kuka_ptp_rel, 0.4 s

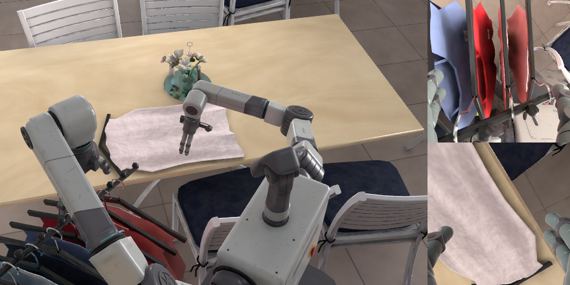R joints 42 65 -37 86 -118 86 88, 547 -476 174, 13 -11 -98, -23 96 -14, 113, tips 0 -66 146, 12 64 147, -12 64 147. L joints -8 146 40 75 -37 114 -67, 408 257 745, 0 0 -100, 0 -100 0, 126, tips 0 75 145, 12 -74 147, -12 -74 147. Torso joints 300. Camera -144 797 1728, 28 -62 -73, -87 -48 7

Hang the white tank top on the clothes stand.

R: PTP_REL {A1 4.33, A2 -6.08, A3 -2.27, A4 -10.59, A5 -7.47, A6 -8.21, A7 -14.73}
R: GRIP(100.4)
R: SET_thumb({thumb_x 0.0, thumb_y 3.7, thumb_z 0.0})
R: SET_index({index_x 0.0, index_y -6.0, index_z -0.2})
R: SET_middle({middle_x 0.0, middle_y -6.0, middle_z -0.2})
